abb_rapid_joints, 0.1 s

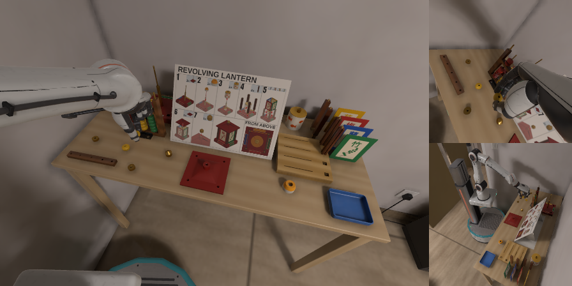R joints 13 -3 122 25 40 -69, 568 -27 135, 0 -1 -100, 94 35 0, 19, tips 21 45 176, 34 85 178, 9 85 177, -14 61 80, -31 59 72. Torso joints 373. Camera 107 -293 622, 66 -1 -75, 2 -100 3
MoveAbsJ [13.3,-3.0,121.5,25.2,40.1,-69.4], vmax, fine, tool0;
g_MoveTo 18.7;
Set_thumb [21.3,45.3,175.8];
Set_index [33.7,85.4,178.3];
Set_middle [8.6,85.0,177.4];
Set_ring [-14.0,60.8,79.6];
Set_little [-31.2,59.5,72.3];
Set_torso [372.9];

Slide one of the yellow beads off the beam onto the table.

MoveAbsJ [15.2,0.9,125.1,35.7,35.5,-81.1], vmax, fine, tool0;
g_MoveTo 3.8;
Set_thumb [23.4,61.7,171.0];
Set_index [31.7,75.0,175.1];
Set_middle [8.4,77.6,174.4];
Set_ring [-14.2,61.1,79.2];
Set_little [-30.3,58.6,72.8];
